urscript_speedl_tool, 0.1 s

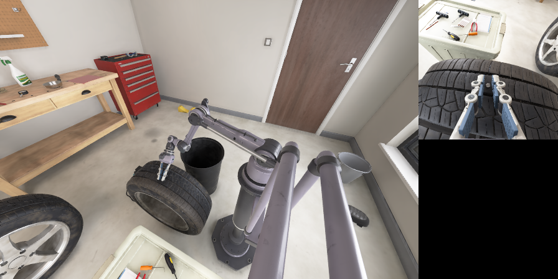R -291 723 503, -25 66 -70, -96 -10 26, 14. Camera 1396, 0 64 76, 100 0 0

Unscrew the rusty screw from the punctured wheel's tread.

speedl(in_tool([-0.012, -0.003, 0.017, 0.00, 0.00, 0.00]), a=5)
rq_move(221)
